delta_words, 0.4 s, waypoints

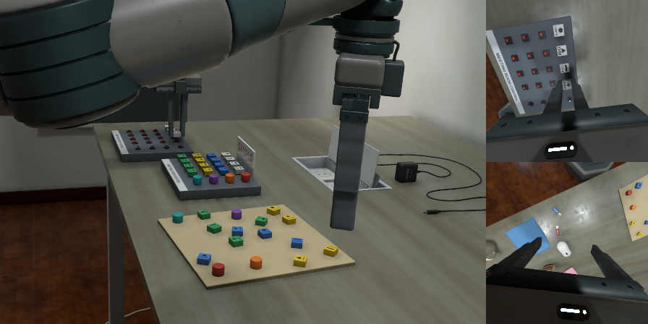R 133 251 672, 0 100 0, 21 0 98, 128. L -167 480 1733, 0 100 0, 95 0 31, 22. Base. Camera 534, 2 31 95, 100 -5 0

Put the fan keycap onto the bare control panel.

R right 0 L down 9 tipaway 0 close 22 B500500500
